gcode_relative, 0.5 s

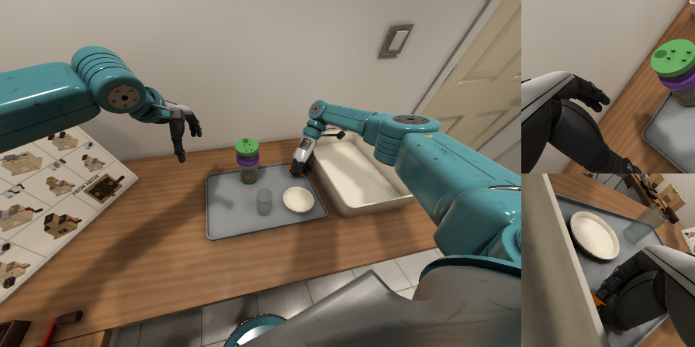R 512 -359 840, -1 1 -100, -42 91 1, 8, tips 15 34 125, 21 57 126, 4 58 126. L 574 -16 1039, -1 -2 -100, -86 51 0, 91, tips 15 6 124, 21 -100 125, 4 -99 125. Base. Head -24 47. Camera 151 -33 1334, 62 -28 -73, -41 -91 0

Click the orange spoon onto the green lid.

T1 G91 G1 X5.9 Y25.1 Z66.9 A3.0 B0.5 C-6.4 S0.0
T1 M100 (index) -0.6 -1.2 -0.5
T2 G91 G1 X0.3 Y-0.1 Z0.5 A0.0 B0.0 C0.0 S90.2
